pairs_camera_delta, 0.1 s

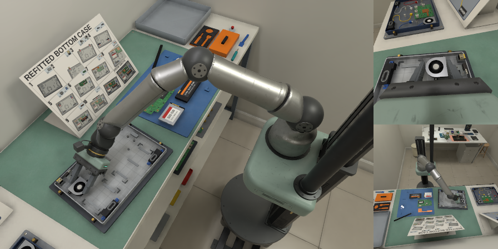R -363 204 895, -47 88 8, -82 -47 32, 55. Base. Camera 891, 1 -58 -82

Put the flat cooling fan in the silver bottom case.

position x=+0 y=+2 z=+2 grip=-10 | base forward=+0 left=+0 turn_left=+0.0
